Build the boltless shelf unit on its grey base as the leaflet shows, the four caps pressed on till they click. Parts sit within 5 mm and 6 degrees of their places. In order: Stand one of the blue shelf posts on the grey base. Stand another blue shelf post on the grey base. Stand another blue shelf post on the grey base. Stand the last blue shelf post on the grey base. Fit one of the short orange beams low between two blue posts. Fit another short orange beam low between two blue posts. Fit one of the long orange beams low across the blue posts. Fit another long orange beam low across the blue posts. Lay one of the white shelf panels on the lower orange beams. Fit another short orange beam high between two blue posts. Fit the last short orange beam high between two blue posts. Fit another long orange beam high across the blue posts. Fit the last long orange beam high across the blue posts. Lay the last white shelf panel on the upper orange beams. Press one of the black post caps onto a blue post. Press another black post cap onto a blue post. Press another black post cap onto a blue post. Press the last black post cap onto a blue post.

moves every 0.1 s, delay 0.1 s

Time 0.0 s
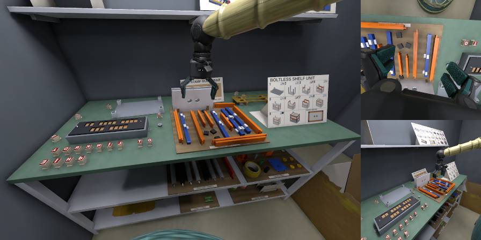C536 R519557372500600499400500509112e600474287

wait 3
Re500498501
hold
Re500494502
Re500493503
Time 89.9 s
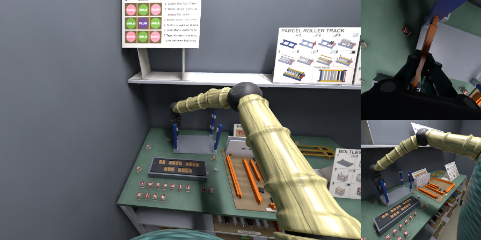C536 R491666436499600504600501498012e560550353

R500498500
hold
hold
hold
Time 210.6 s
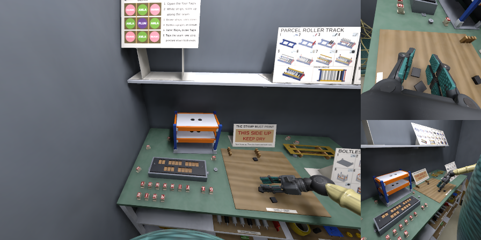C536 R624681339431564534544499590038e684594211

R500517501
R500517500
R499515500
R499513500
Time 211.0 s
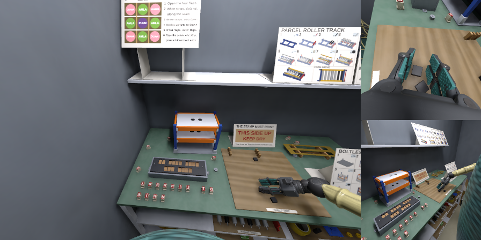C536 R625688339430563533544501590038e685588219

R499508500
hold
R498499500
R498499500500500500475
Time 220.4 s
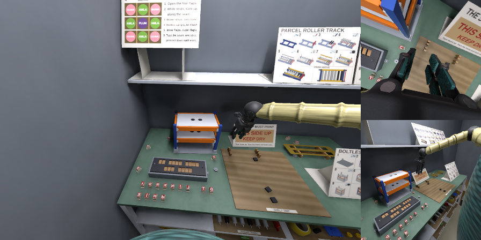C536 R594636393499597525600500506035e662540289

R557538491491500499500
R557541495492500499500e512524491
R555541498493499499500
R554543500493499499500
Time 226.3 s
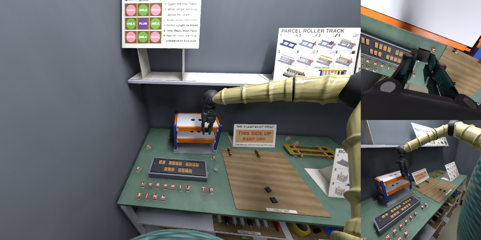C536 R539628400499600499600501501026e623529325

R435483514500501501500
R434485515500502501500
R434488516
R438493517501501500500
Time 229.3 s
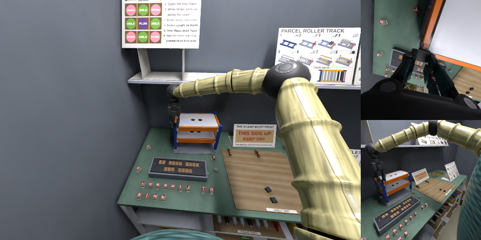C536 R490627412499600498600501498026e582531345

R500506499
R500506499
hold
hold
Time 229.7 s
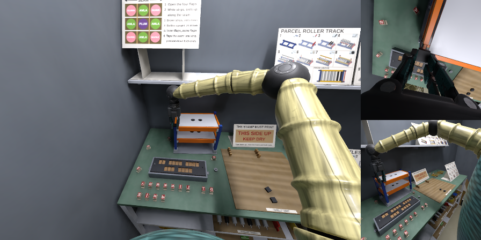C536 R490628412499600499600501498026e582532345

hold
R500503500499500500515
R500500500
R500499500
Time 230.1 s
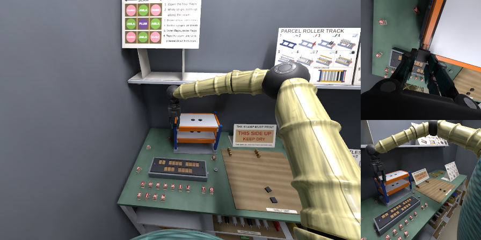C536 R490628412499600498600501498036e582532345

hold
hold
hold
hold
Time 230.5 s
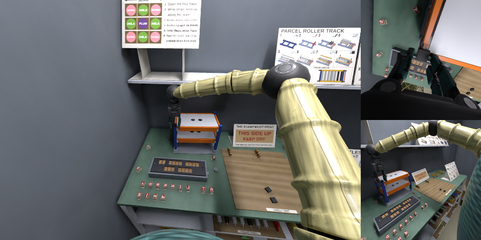C536 R490628412499600498600501498041e582532345

hold
hold
R500488499
R504479498
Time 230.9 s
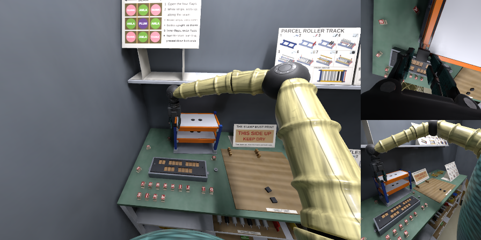C536 R490627412499600498600501498041e582532345

R519483490501498500500
R537495481502497501500
R552507476502497501500
R559515473502496501500
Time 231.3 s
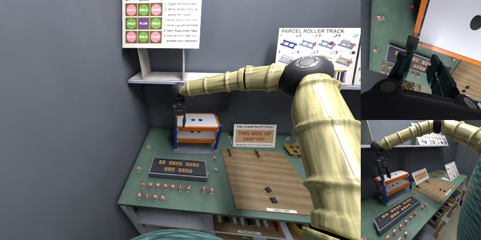C536 R501622407499600500600501500041e592527340

R558520472502495501500
R557521472502496500503
R557520472502496500500
R558521471502496500500e554511469
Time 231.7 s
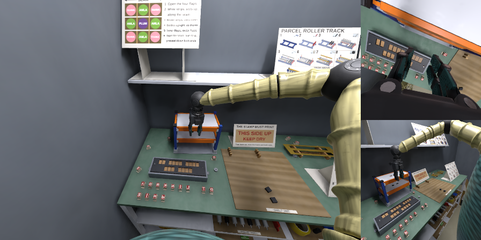C536 R526631395498600504600502507044e615527329

R558522471502496500500
R557522472502496500500
R556522473502496500500
R556522472502496500500
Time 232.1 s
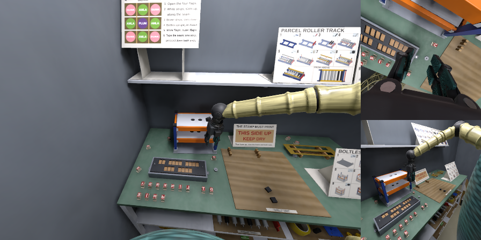C536 R551640383496600508599503513044e638532315

R557523472502496500500
R558523472502496500500
R557523472502496500500e543526450
R556523472502496500500
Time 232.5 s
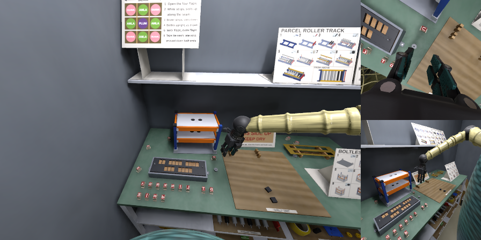C536 R576650371495599512598503519044e658539295

R556523472502496499500
R557522472502496499500
R556522472502496500500
R557522472502496500500
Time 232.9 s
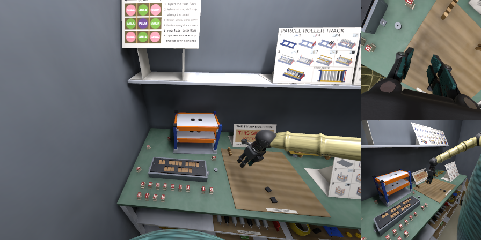C536 R600660359493599515597503526044e674552271

R558523472502496499500e523543431
R557522473502496499500
R552525474502497499500
R545527478502497499500
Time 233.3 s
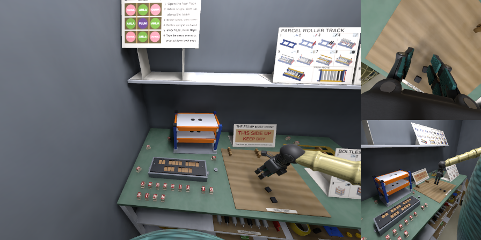C536 R625670347492598518595502532044e684570242

R529531486
R512531494
R502521500500500499500
R499508501
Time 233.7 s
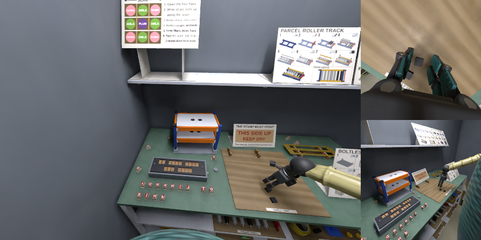C536 R635683342492598519594501534044e685579229

hold
R498499499
hold
hold
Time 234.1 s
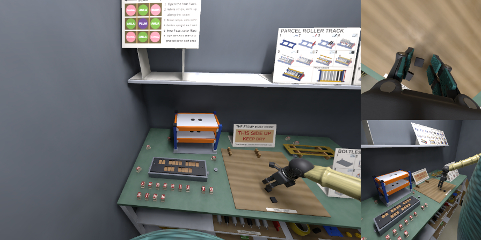C536 R635684342492598520594501534044e686579231

hold
hold
hold
R499499500
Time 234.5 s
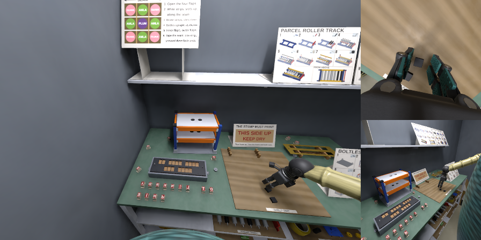C536 R635684342492598520594501534044e685579231

R499499500
R499498500
R499499500
hold
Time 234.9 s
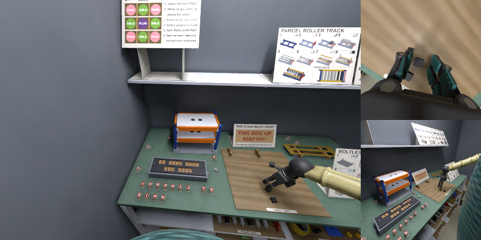C536 R635683342492598520594501534044e685579230

hold
hold
R499505500
R500512500
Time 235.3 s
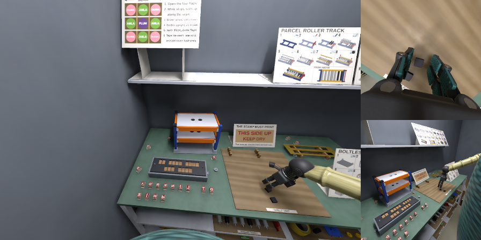C536 R635684342492598520594501534044e686579230

R500517500
R499517500
R499516500
R499513499
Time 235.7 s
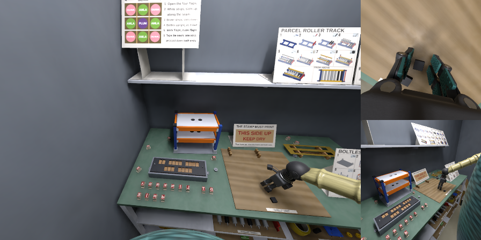C536 R635691342492598520594501534044e685577235

R499507500
R499502500
R500500499500499500500
R499499499500499500469
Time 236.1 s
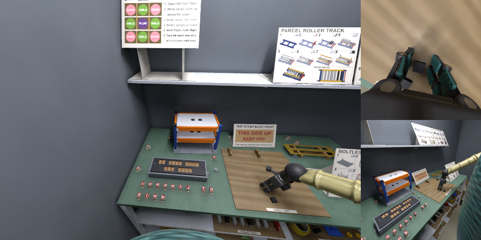C536 R635694342492598520594501534044e685576238

R499499500
R499500501
hold
hold
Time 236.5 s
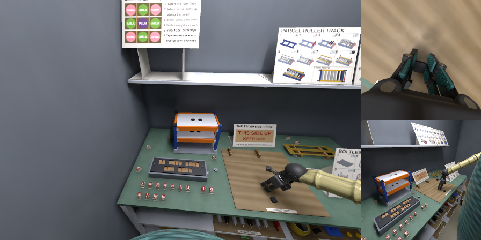C536 R635694342492598520594501535026e685576238

hold
R500490499
R499478500
R494467505500501500500
R488462513500502500500
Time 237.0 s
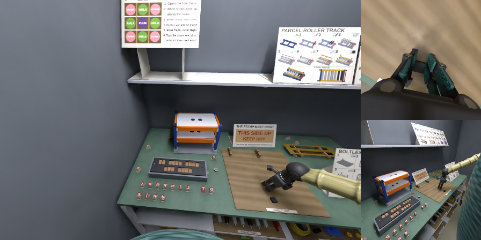C536 R635690342492598520594501535026e685577234

R477462526500503500500
R468465537500504500500
R463464543499505499500
R462463542499505500500
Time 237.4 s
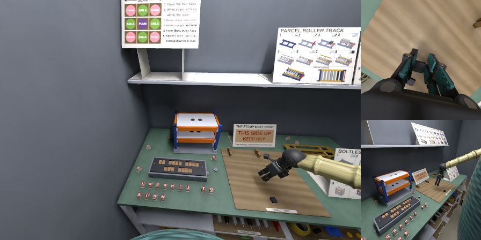C536 R626674352493598520595501530026e683569244

R463461540500505500500e484469547
R465458539501505500500e481471544
R468458537501506500500e480470539
R468457537500506501500
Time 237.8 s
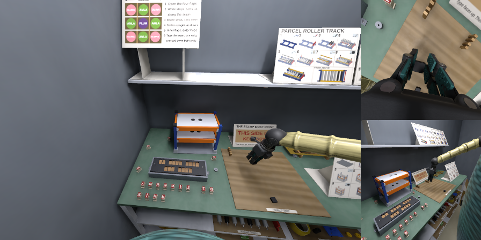C536 R612657369495598520597500523026e677553267

R466456538500505501500
R466457538500505500500
R466458538500506500500
R465460540501506500500
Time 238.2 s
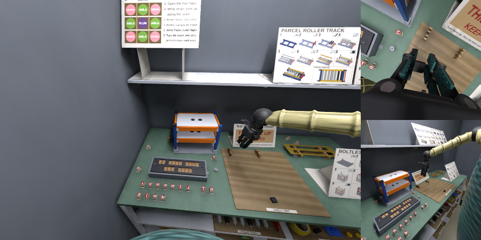C536 R598639385496598520599501515026e666540283

R464465541501506500500
R462468543501506500500
R461472543500506500500
R462478542500506500500
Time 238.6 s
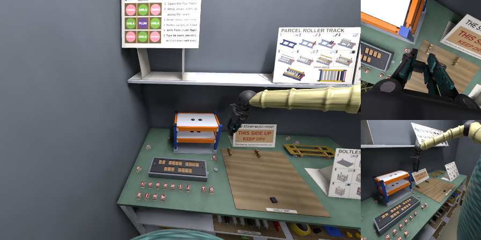C536 R582623403498598520600501505026e651529299

R473496531501505500500
R484511518
R495513506
R500506501
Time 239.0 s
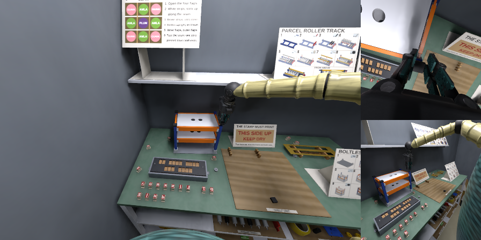C536 R570620417500598520600501498026e638527312

R501502499
hold
hold
hold
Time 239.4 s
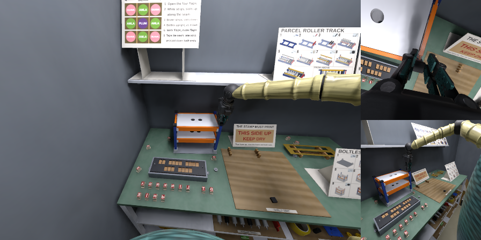C536 R570622417499598521600501499026e637528313

hold
hold
hold
R500500499
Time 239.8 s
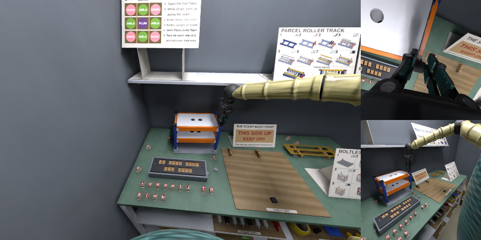C536 R570622417499598521600501499026e637528313

hold
hold
hold
R499500500
hold
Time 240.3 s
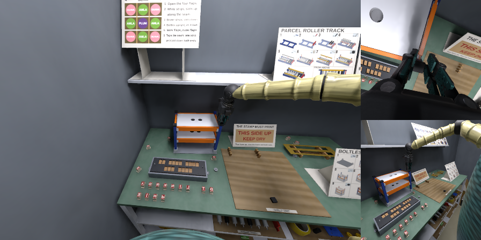C536 R570622417499598521600501499026e637528313

R499501500499500500500
R499503500
R499504500
R499504500
R500504500
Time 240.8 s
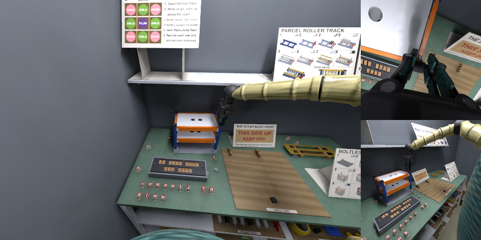C536 R570624417499598520600501499026e637528314

R500505500
R499506500
R499506500
R500505500
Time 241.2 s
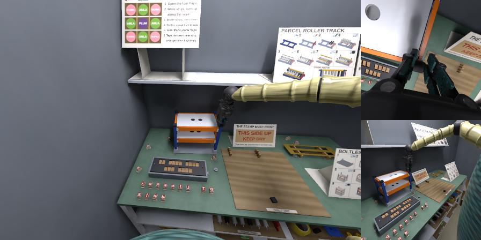C536 R570626417499598520600501498026e637529314

R500506500
hold
R500506500
hold
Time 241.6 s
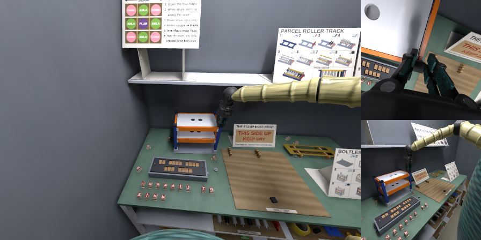C536 R570626418499598520600501499026e637529315

hold
R500503500499500500515
R500500500
R500497501
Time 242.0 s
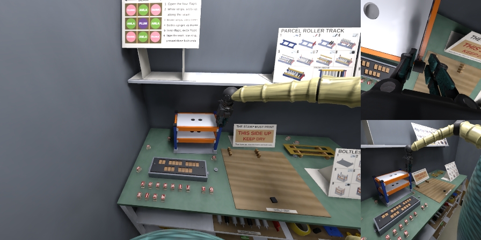C536 R570627417500598519600501498039e637529315

hold
R499498499
hold
hold
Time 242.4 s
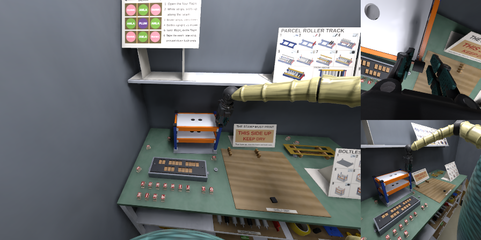C536 R570626417499598519600501499041e637529315

hold
hold
hold
R500489497
R502480492500498500500
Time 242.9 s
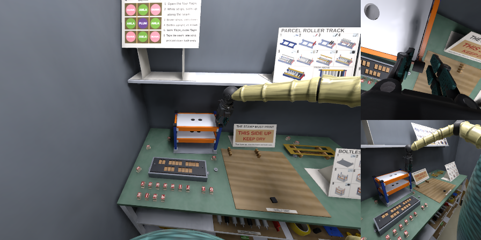C536 R570626417499598519600501499041e637529315

R512486478500491503500
R522502464500483506500
R532517455501478509500
R537525451501475510503e559543446
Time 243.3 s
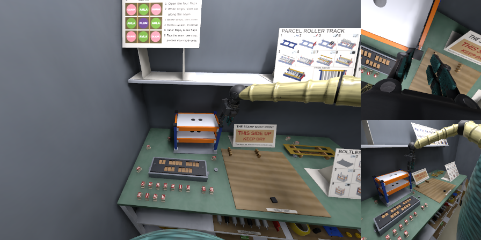C536 R575622409493598519599505511041e647530305

R536529450502474510503
R535530449502473510500
R534529449503474510500
R534530449504474510500
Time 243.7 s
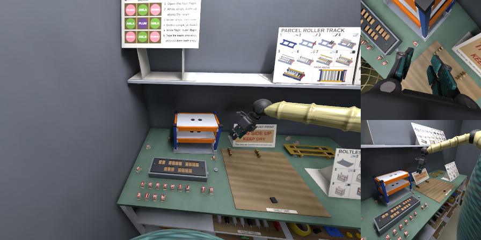C536 R590633388473595516586517547044e669549281

R534531450505475510500
R534531451506476511500
R534531451508476511500
R534531450509477511500
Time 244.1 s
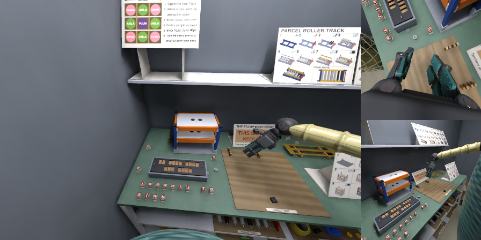C536 R605646367454588511560523576044e682567255

R534531450510477512500
R534530450510478512500
R534530451511478512500
R534530452512479512500
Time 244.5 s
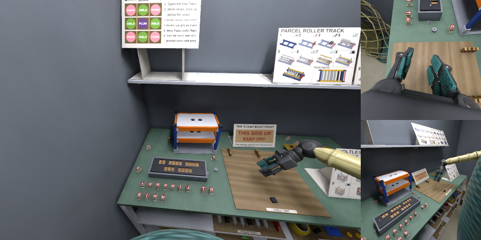C536 R620659346437577505528516595044e685580231

R531532455511481511500
R526533463509484509500
R516535477505489506500
R506532491502495502500
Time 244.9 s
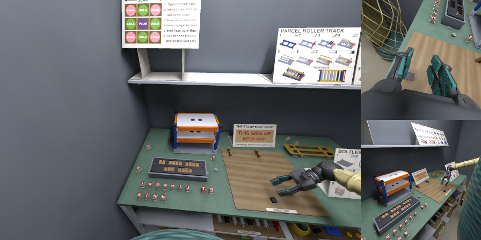C536 R633672327424566499499502600044e685586218

R500520498
R498508499
R497501500
R496500500500500500500
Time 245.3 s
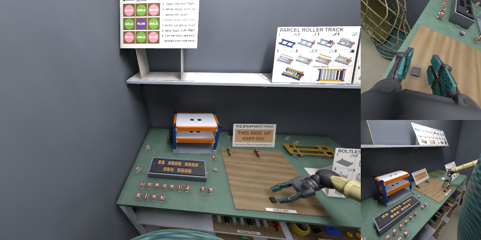C536 R634682324423564496495500600044e683585222

hold
hold
R498499500
hold
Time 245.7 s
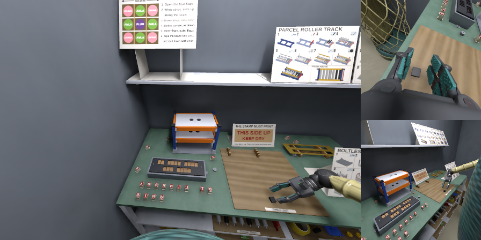C536 R632682325423563496495500600044e682585222

hold
hold
hold
R498501500
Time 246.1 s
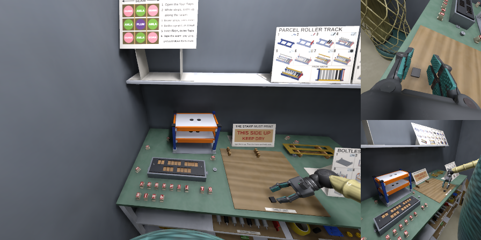C536 R632682325423564496495500600044e682585222

hold
hold
R501501500
hold
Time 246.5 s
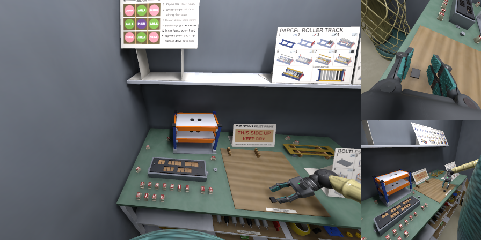C536 R633682325423564496495500600044e684585222

R501504500
R501509500
R502515500
R502518499
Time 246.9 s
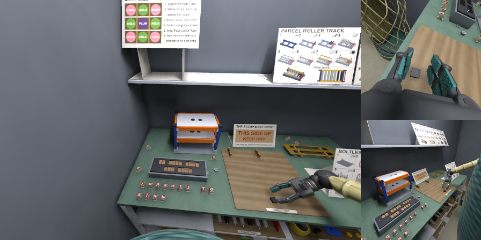C536 R635683325423564496495500600044e686585224

R500517500
R499514500
R498510499
hold
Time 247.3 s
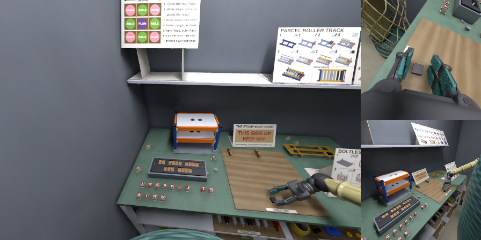C536 R635691325423563496495500600044e685584229

hold
hold
R498499501500500499469
R498500501
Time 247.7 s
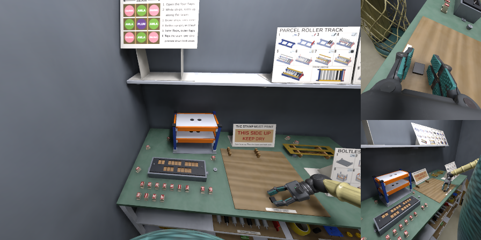C536 R633692325423563496495500600044e683584230

hold
hold
hold
hold
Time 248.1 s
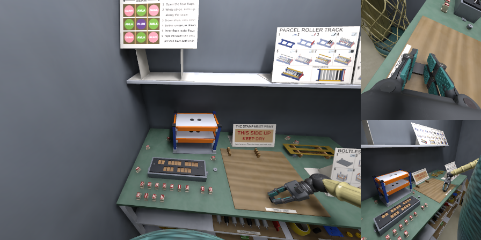C536 R633692325423564496495500600026e683584230

hold
hold
hold
hold
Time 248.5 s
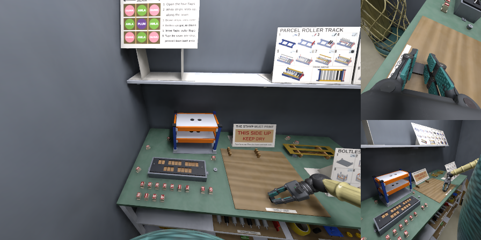C536 R634692325423564496495500600026e684584230

R501500499
hold
hold
hold
